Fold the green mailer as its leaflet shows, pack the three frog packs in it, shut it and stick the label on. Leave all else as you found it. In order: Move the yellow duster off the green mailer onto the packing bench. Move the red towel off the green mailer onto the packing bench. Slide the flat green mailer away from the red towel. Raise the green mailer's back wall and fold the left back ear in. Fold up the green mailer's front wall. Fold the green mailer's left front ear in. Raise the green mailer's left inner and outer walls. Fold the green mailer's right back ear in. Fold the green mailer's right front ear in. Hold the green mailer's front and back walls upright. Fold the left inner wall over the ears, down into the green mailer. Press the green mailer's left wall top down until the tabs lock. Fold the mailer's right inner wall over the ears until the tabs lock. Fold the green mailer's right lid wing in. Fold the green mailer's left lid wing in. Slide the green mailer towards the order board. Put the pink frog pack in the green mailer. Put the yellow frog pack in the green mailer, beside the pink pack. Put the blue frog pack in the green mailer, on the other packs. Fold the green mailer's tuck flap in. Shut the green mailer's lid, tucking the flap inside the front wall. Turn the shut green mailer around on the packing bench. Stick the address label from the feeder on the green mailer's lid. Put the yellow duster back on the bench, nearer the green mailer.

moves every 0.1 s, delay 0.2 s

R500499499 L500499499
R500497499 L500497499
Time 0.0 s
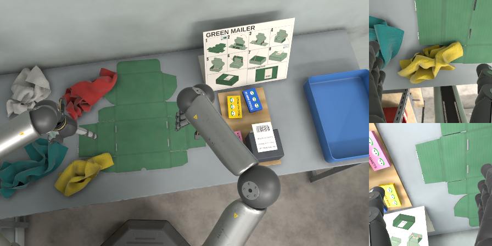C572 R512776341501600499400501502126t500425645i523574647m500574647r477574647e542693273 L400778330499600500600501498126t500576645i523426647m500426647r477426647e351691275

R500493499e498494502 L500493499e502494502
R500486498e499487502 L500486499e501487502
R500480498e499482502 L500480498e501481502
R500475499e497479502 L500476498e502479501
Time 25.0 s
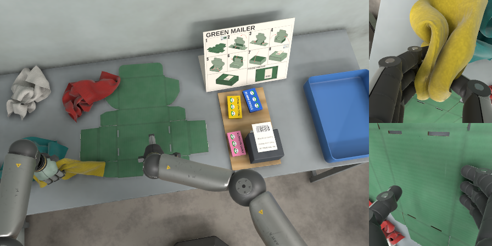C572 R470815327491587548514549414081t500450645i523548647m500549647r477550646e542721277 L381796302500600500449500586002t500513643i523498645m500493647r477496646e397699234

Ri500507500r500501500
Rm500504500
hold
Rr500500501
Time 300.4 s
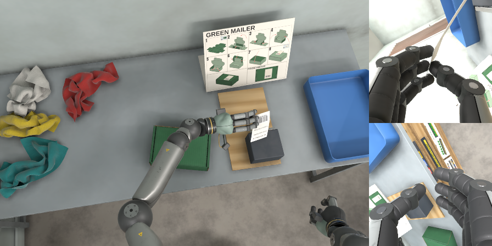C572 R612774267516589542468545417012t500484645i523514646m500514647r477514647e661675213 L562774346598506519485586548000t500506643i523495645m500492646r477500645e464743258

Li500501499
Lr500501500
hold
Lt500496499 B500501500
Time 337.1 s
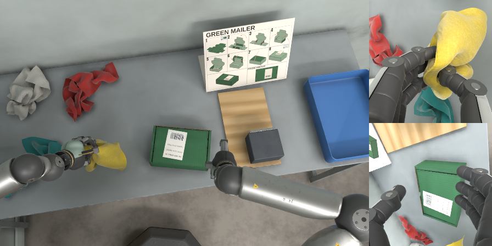C572 R530772309504589545493545411070t500456645i523543647m500543647r477543647e593681256 L417773319518586547518544412000t500510644i523502644m500492648r477500645e339708252

L487523486497495501500
L481523485497494501500
L480523485497495501500
L480524486497495501500
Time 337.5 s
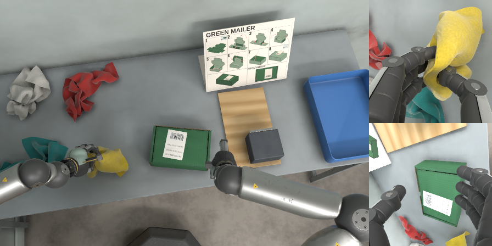C572 R530772309504589545493545411070t500456645i523543647m500543647r477543647e593681256 L416784314516588545521542412000t500510644i523502644m500492648r477500645e338711251

L480524486496494502500
L481522486495495502500
L481520487494495502500
L481520487493496501500
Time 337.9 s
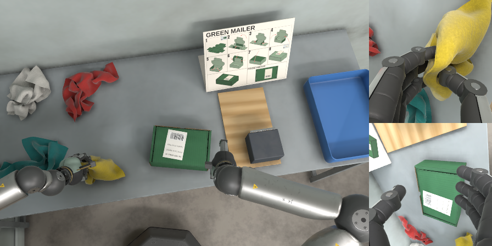C572 R530771309504589545493546411070t500456645i523543647m500543647r477543647e593681256 L407795308511590542528537412000t500510644i523502644m500492648r477500645e335714244

L482519487493496501500
L482520486493496502500
L482519488494496502500
L486518490496497501500
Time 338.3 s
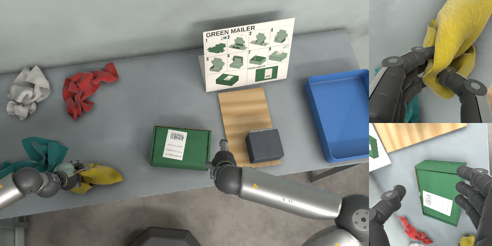C572 R530772309504589545493545411070t500456645i523543647m500543647r477543647e593681256 L399804302507594533533529410000t500510644i523502644m500492648r477500645e334715241

L491517493
L494517494
L495515495
L497509496
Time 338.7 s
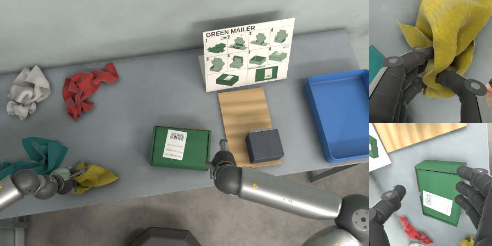C572 R530772309504589545493545411070t500456645i523543647m500543647r477543647e593681256 L393811298504596527536524410000t500510644i523502644m500492648r477500645e333716239

hold
hold
hold
hold
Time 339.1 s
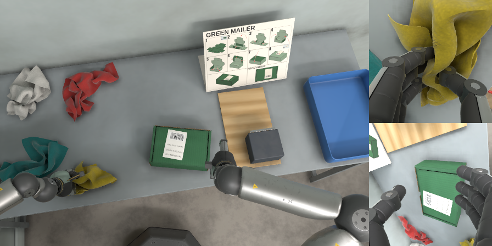C572 R530772309504589545493545411070t500456645i523543647m500543647r477543647e593681256 L391817297504596527536524410000t500510644i523502644m500492648r477500645e333717237

L499496500502496496500
L497493501504492493500
L496491501505491491500
L497491501506491491500
L497492501506491491500
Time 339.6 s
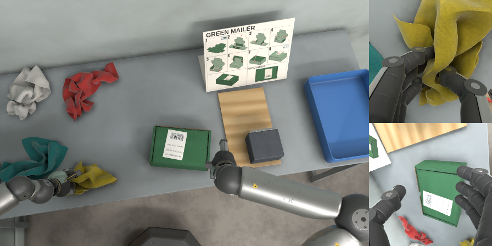C572 R530772309504589545493545411070t500456645i523543647m500543647r477543647e593681256 L391816297507595530543525413000t500510644i523502644m500492648r477500645e332716233

L497493501505491491500
L497499500503489495500
L498506499502487498500
L498510500501486500500
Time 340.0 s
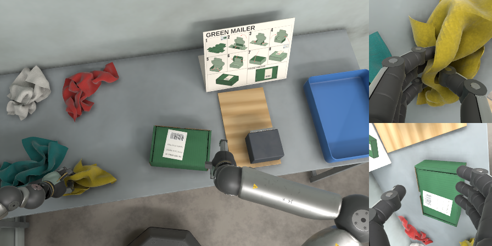C572 R530771309504589545493545411070t500456645i523543647m500543647r477543647e593681256 L389812299515590540559524423000t500509644i523502644m500492648r477501645e329713224

L498509500500486500500
L499505499500491500500
hold
hold
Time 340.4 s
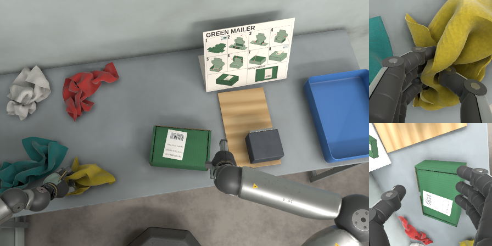C572 R530772309504589545493545411070t500456645i523543647m500543647r477543647e593681256 L388816299508590543572524435000t500509644i523502644m500491648r477501645e330714226

hold
L506487509500505502500
L511475520499510505500
L514470524499513506500
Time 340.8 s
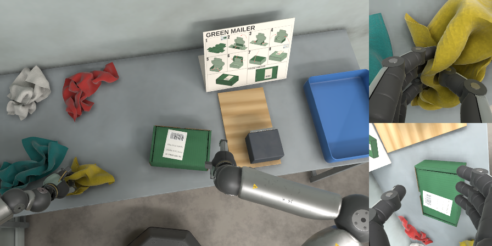C572 R530771309504589545493546411070t500456645i523543647m500543647r477543647e593681256 L388816299507590543574524437000t500509644i523502644m500491648r477501645e330714226

L514470524499513505500
L513469523500512505500
L515469523500512506500e509496530
L522473526501512505500e514495536
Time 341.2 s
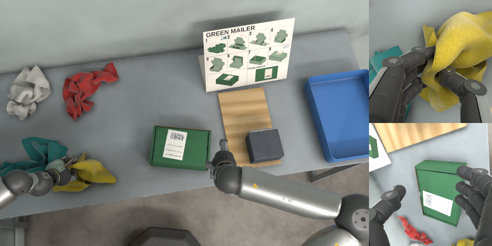C572 R530772309504589545493545411070t500456645i523543647m500543647r477543647e592681256 L394803310508591541558529424000t500509644i523502644m500491648r477501645e332715234

L530475531502511504500e517496541
L534477532503511504500e523497543
Re500500500 L534478530503510504500
L525483521502507503500e518496529
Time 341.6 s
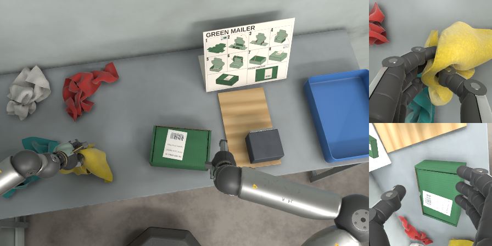C572 R530771309504589545493546411070t500456645i523543647m500543647r477543647e592681256 L404792322509591541542534416000t500509644i523502644m500491648r477501645e337713248

L519489513501504501500
L514495507500502500500
L512493505501502500500
L498501487499500500500
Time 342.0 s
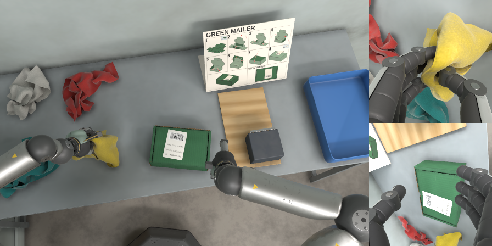C572 R530772309504589545493545411070t500456645i523543647m500543647r477543647e592682255 L414786331510590542533537413000t500509644i523502644m500491648r477501644e345711261

L483507468498499499500
L475509458498498499500
L475511458498498499500
L477516466497497500500
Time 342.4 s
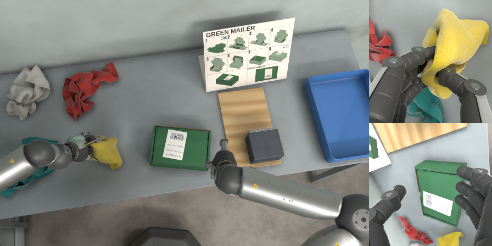C572 R530772309504589545493545411070t500456645i523543647m500543647r477543647e593681255 L411788323510591541533536413000t500509644i523502644m500491648r477501644e343712258

L480521474495497501500
L481523478494497501500
L480524478494497501500
L479523477494497501500e493500484
